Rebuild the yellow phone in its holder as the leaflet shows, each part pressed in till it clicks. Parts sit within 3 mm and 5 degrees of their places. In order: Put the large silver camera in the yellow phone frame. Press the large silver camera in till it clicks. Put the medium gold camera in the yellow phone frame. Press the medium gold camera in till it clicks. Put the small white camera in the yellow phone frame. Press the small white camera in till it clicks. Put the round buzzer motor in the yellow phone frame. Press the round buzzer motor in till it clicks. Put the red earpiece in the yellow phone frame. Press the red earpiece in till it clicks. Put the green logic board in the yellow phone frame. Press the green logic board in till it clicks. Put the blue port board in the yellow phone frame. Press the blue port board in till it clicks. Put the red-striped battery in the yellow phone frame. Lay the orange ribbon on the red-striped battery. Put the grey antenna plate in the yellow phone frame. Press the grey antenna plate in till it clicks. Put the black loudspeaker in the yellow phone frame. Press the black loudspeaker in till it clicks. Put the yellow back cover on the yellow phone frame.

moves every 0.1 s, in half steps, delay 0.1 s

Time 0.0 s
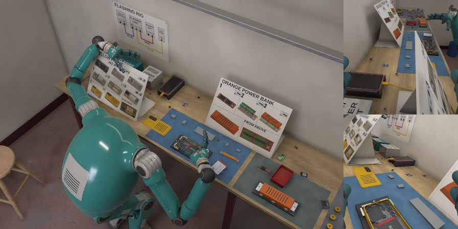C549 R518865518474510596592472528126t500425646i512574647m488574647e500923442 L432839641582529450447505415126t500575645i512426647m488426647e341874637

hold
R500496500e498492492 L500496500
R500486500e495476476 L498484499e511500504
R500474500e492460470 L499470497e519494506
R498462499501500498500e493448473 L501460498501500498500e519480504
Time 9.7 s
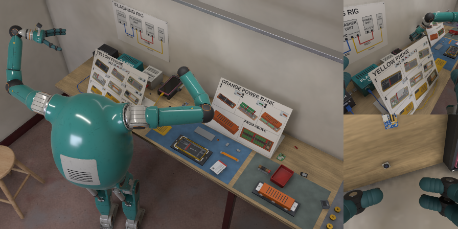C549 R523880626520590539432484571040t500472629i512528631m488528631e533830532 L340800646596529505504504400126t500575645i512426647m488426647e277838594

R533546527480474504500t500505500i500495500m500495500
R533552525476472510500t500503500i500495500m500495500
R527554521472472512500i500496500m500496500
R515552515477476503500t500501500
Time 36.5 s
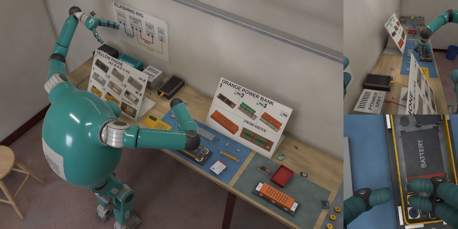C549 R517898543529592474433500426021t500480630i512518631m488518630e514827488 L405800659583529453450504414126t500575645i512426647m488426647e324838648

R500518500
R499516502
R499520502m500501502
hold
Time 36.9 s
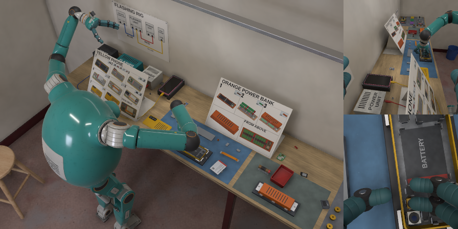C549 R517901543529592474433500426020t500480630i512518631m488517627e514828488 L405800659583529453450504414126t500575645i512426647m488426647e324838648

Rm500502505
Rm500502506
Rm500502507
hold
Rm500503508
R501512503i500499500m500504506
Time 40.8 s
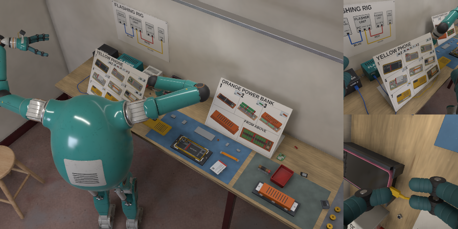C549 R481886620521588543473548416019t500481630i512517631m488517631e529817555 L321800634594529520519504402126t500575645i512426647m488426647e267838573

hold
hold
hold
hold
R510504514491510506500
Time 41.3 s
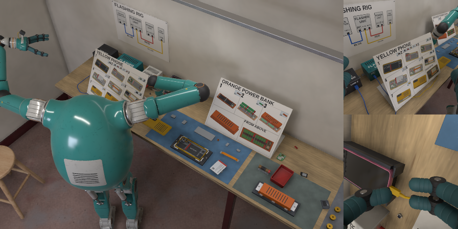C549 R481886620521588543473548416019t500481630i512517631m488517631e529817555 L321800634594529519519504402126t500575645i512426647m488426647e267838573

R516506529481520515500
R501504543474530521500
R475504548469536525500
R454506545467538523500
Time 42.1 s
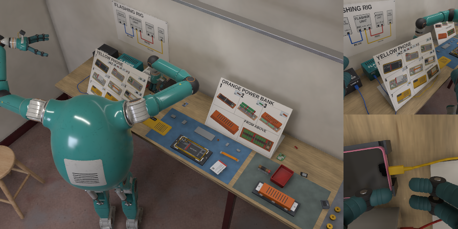C549 R470889634506600500430504429019t500481630i512517631m488517631e515826577 L321800634594529519519504402126t500575645i512426647m488426647e267838573

R460514521474526505500
R469516516480522503500
R476516512484518502500
R484520510486514502500
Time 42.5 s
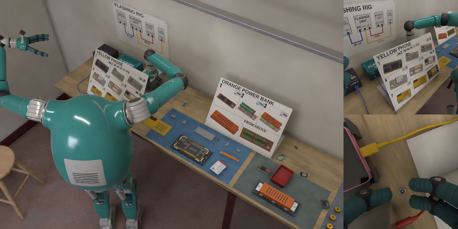C549 R461892638498598479416487447019t500481630i512517631m488517631e503831589 L321800634594529519519504402126t500575645i512426647m488426647e267838573

R487522507488512501500
R493514504
hold
R502500499500500500500
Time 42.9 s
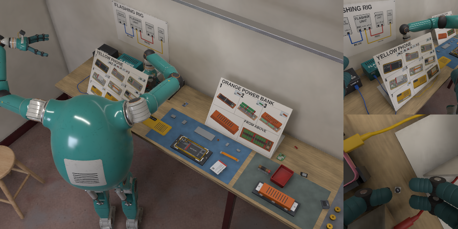C549 R458896640495595470412482456019t500481630i512517631m488517631e497834592 L321800634594529519519504402126t500575645i512426647m488426647e267838573

R502500499
hold
hold
R499504502
R499510502
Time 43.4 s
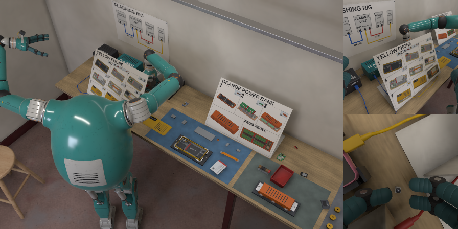C549 R458896640495595470412482456019t500481630i512517631m488517631e497834593 L321800634594529519519504402126t500575645i512426647m488426647e267838573

R497512503
R497510503
R499510502501500498500
R501512502
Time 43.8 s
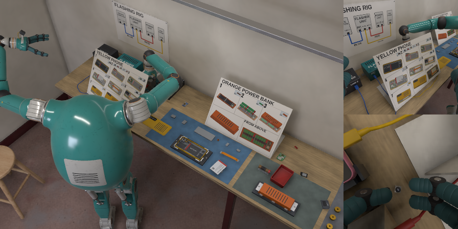C549 R457898640495595470412482456019t500481630i512517631m488517631e496835593 L321800634594529519519504402126t500575645i512426647m488426647e267838573

R500512500500500500500
R500510500
R500510500
R500510500
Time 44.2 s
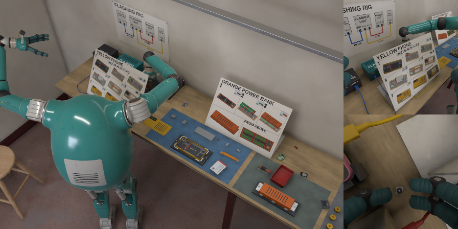C549 R457901640496595470412483456019t500481630i512517631m488517631e495836593 L321800634594529519519504402126t500575645i512426647m488426647e267838573

R500512500
R500510500
R500510500
R500510500
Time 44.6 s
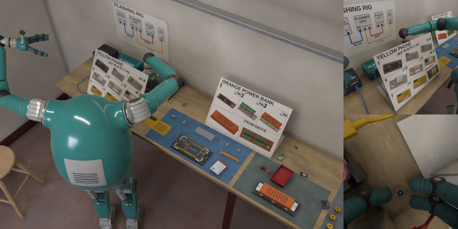C549 R457903640496595470412483456019t500481630i512517631m488517631e495837593 L321800634594529519519504402126t500575645i512426647m488426647e267838573

R500510500
R500510500
R500510500
R500510500
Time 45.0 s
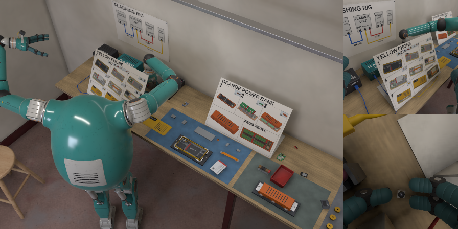C549 R458906640496595470412483456019t500481630i512517631m488517631e494838593 L321800634594529519519504402126t500575645i512426647m488426647e267838573

R500510500
R500500500
hold
hold
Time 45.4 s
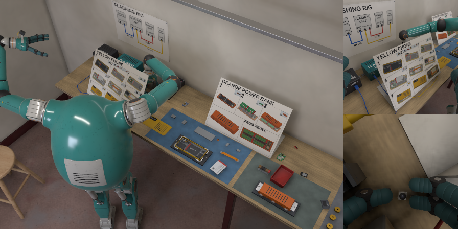C549 R458906640496595470412483456018t500482629i512517631m488517631e494839593 L321800634594529519519504402126t500575645i512426647m488426647e267838573

hold
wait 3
R498498501t500504500i500495500m500496500
Rt500505500m500495500
Ri500494500m500495500
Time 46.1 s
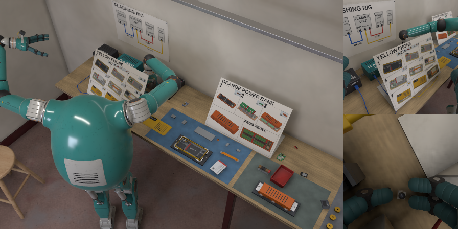C549 R457906640496595470412483456015t500483630i512515631m488515631e494839593 L321800634594529519519504402126t500575645i512426647m488426647e267838573

Rt500504500i500494500m500495500
Rt500503500i500494500m500495500
Rt500503500i500494500m500495500
Rt500504500i500495500m500495500
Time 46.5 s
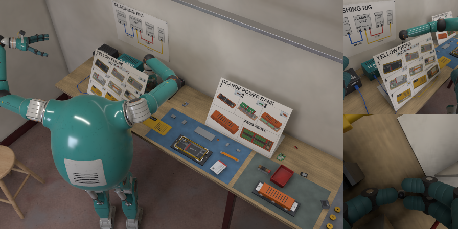C549 R457906640496595470412483456003t500488630i512507631m488510631e494838593 L321800634594529519519504402126t500575645i512426647m488426647e267838573

Rt500500499i500499499m500499499
Rt500502497i500499498m500497497
Rt500504496i500498497m500496496
Rm500496498
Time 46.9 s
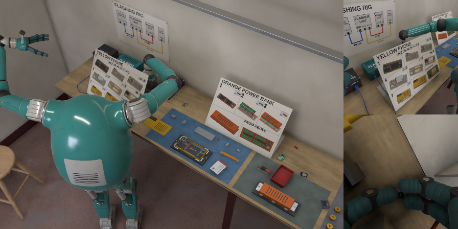C549 R457906640496595470412483456002t500488629i512505629m488510630e494838593 L321800634594529519519504402126t500575645i512426647m488426647e267838573

Rt500505497i500498499m500495498
Rt500505498
Rm500494497
Ri500499500
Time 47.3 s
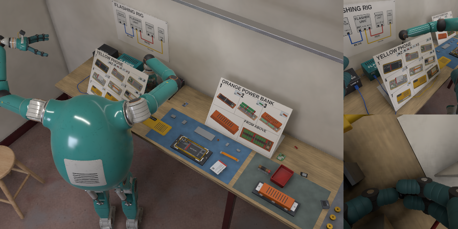C549 R457906640496595470412483456001t500489629i512503628m488510631e494838593 L321800634594529519519504402126t500575645i512426647m488426647e267838573

hold
R500496500
R500490500
R500484500
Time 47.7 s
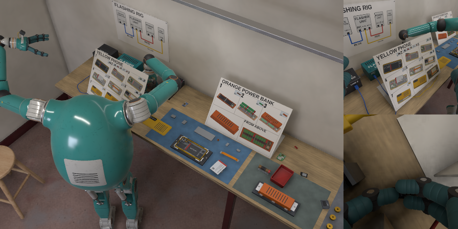C549 R457905640496595470412483456000t500489630i512502628m488510631e494838593 L321800634594529519519504402126t500575645i512426647m488426647e267838573

R500480500
R500476500
R502470499502502499500
R511460493511510495500
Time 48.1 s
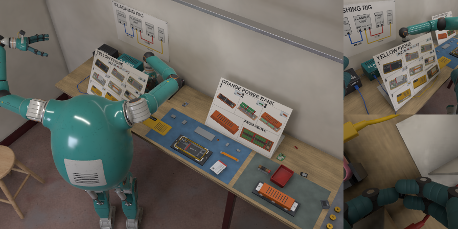C549 R457900640496596471412483456000t500489630i512502628m488510631e496836593 L321800634594529519519504402126t500575645i512426647m488426647e267838573

R521450486525516492500
R539456475534522489500
R553468466540526488500
R568478453542532485500
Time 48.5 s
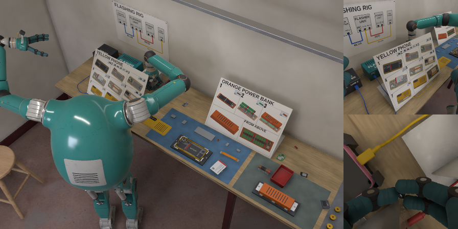C549 R464891637501600491406498467000t500489630i512502628m488510631e507831586 L321800634594529519519504402126t500575645i512426647m488426647e267838573

R576482443542536487500
R568484429541538491500
R552486420538536494500m500493496
R525486427531528498500
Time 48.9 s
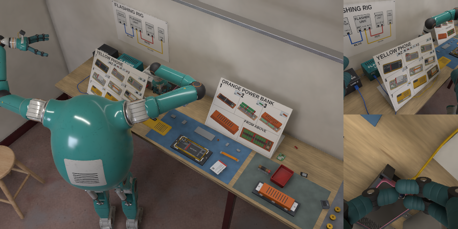C549 R479887624512597522401514496000t500489630i512502628m488510631e525823564 L321800634594529519519504402126t500575645i512426647m488426647e267838573

R501486442523520500500
R494492469
R496498491502504499500
hold
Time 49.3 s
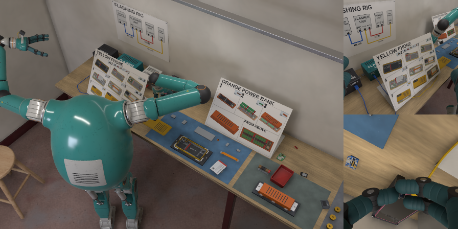C549 R480884614517593533401514510000t500489630i512502628m488510631e530817551 L321800634594529519519504402126t500575645i512426647m488426647e267838573

hold
hold
B499499500
B497496500
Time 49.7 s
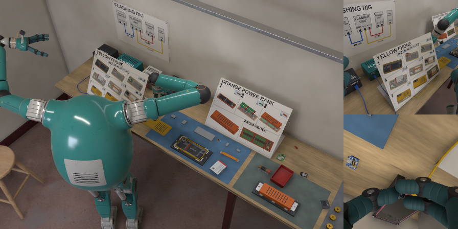C549 R480884614517593533402514510000t500489630i512502628m488510631e530817552 L321800634594529519519504402126t500575645i512426647m488426647e267838573

B495493500
B492490500
B490487500
R502500499 B488485500
